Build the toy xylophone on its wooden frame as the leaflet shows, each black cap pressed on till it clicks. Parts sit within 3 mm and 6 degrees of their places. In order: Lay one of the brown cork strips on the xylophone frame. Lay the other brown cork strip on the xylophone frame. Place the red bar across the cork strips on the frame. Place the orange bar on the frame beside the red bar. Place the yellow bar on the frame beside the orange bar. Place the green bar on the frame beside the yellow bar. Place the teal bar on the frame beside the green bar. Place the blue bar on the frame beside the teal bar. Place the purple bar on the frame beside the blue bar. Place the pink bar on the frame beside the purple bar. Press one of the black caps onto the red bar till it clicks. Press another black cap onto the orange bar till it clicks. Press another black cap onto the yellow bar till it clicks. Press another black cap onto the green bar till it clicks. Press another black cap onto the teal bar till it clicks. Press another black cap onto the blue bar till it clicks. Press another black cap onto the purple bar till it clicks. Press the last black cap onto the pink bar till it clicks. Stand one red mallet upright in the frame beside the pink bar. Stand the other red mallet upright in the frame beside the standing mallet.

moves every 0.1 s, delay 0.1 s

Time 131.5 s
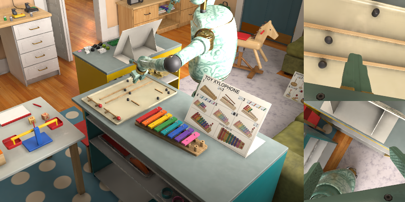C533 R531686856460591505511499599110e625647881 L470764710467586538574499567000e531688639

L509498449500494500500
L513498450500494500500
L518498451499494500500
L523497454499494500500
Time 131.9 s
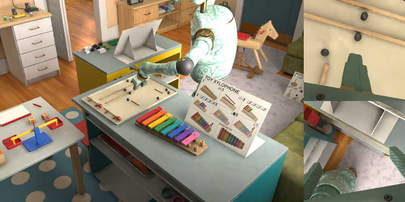C533 R531686856460591505511499599110e625647882 L472763687464586535568499573000e547686629

L528496456499494499500
L532495459500494499500
L535495461500494500500
L536494462500494500500e544499497
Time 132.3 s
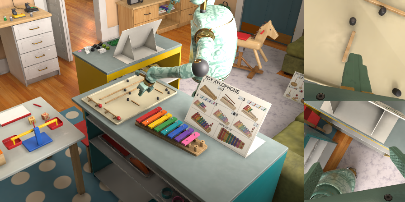C533 R531686856460591505511499599110e625647882 L482761667461586531561499579000e567685623

L537493463500494499500e544501498
L538492464500494499500e541502502
L538489465499494500500e538501505
L539488468499496500500e535500507
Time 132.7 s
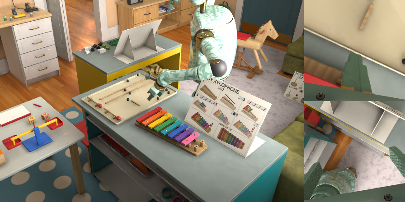C533 R531686856460591505511499599110e625648881 L495758651458586528555500584000e590685622

L534491475500497499500
L525498483
L515502490
L508502497
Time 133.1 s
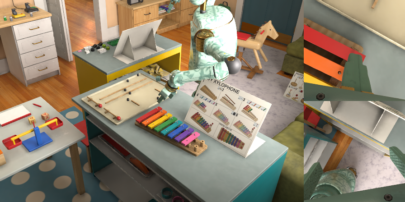C533 R531686856460591505511499599110e625648881 L510753637456586525550500587000e607683626

L503501501
hold
hold
hold
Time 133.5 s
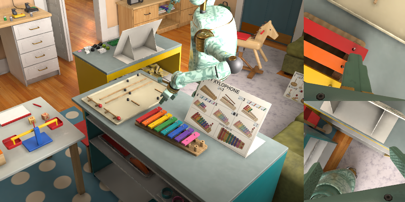C533 R531686856460591505511499599110e625648881 L512754636456586525550500587000e608683627

hold
L502500503
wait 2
L501500503
hold
L500500503
L491501507
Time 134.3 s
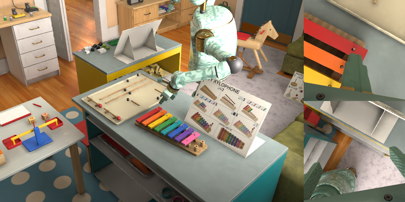C533 R531686856460591505511499599110e625648881 L511754636457587525550500587000e608683627

L480502513
L468504519499502499500
L459504524498503498500
L456505527498503497500
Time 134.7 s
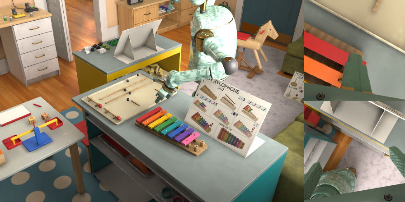C533 R531686856460591505511499599110e625648881 L505755639457587525550500587000e599683624

L456505529498503496500
L457505531497504496500
L460505534497504496500
L472506540497504497500e443501509
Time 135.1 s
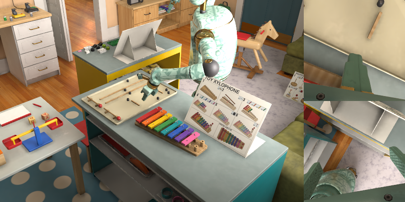C533 R531686856460591505511499599110e625648881 L484757651464590525555500583000e574685622

L485507546497504497524
L497504551497504497500
L505505555497504496500
L505504556497504496500
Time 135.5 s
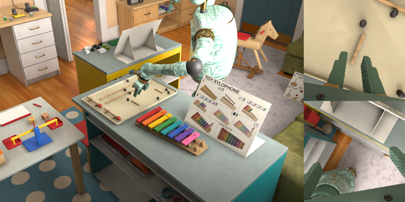C533 R531686856460591505511499599110e625647881 L476760669469592523560500580024e555685626

L504504556498505496500
L503503556498505497500e461500521
L502503556497504497500e461500524
L502503556497504497500e462503528
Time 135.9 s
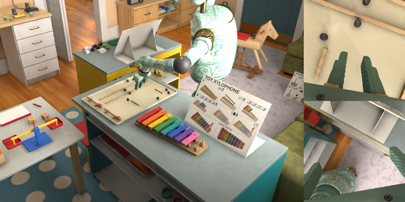C533 R531686856460591505511499599110e625647881 L477761692476595521565500576024e539685633

L502504556497504496500e464504530
L500503555497505497500
L500503555497504497500
L500502555497504497500
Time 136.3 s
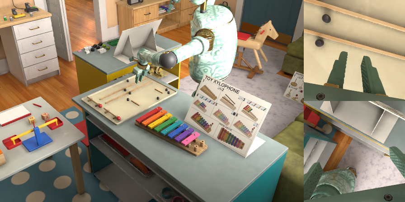C533 R531686856460592505511499599110e625647881 L476762714481597518569500572024e522685648

L500503555498503497500
L500503555499502499500
L499503555
L499504554500501500500
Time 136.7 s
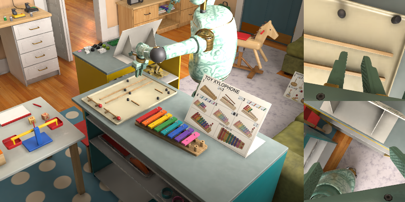C533 R531686856460591505511499599110e625647881 L476764737486598515572500569024e509687668

L499506550
L499507540
L500507527
L500505513
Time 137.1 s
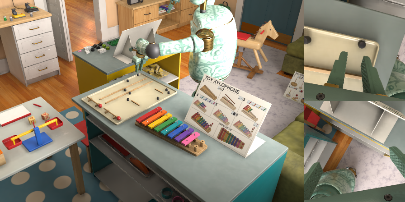C533 R531686856460592505511499599110e625647881 L475766757486598515573500569024e504690687

L500502505
hold
hold
hold
hold
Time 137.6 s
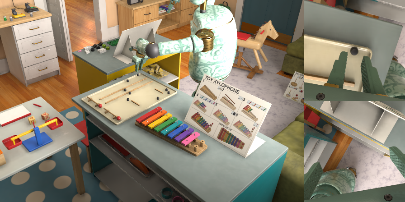C533 R531686856460591505511499599110e625647881 L475767761486598515573500569024e503691690

L502501500
hold
L501501500
hold
hold
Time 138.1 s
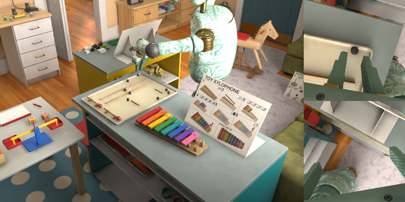C533 R531686856460591505511499599110e625647881 L475767760486598515573500569024e503691689

hold
L502507502
L501513503
L501519503500499499500
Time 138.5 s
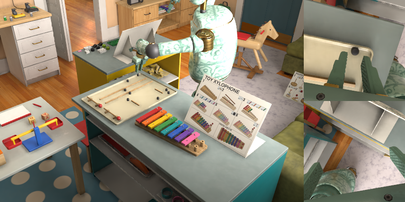C533 R531686856460591505511499599110e625647881 L475769760486598515573500569024e503691689

L501521503
L502518502
L502513501
hold
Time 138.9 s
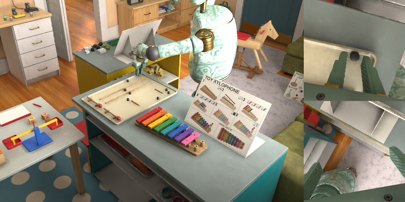C533 R531686856460591505511499599110e625647881 L475776761487598515572499569024e504696691

hold
L501501501
L501501501500500500476
hold
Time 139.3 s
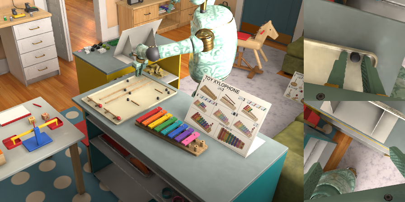C533 R531686856460591505511499599110e625647881 L475777761486598515572499569024e504697691

hold
hold
L502494501
L502482501
L503476491
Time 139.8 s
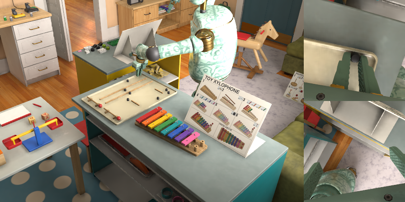C533 R531686856460591505511499599110e625647881 L475777761487598515572499569014e504697691

L506478472e506482459
L510485456
L512491449
L512496446
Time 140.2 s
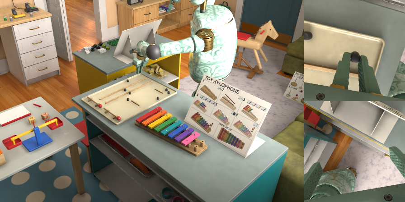C533 R531686856460591505511499599110e625647881 L476768753486598516572499569014e505689680

L512498446499500500500
L512499446
L512499446
L512499445499499499500
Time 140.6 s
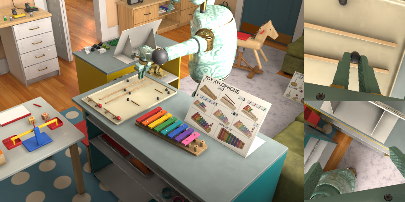C533 R531686856460591505511499599110e625647881 L480765730485598516572500569014e514687658

L511499445
L510499445
L510499445
L509499445
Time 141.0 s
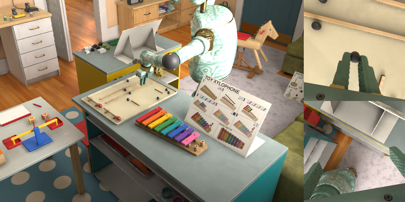C533 R531686856460591505511499599110e625647881 L484764704486598515572499570014e530685641

L508499446499499500500
L507499446
L506498445
L507497446
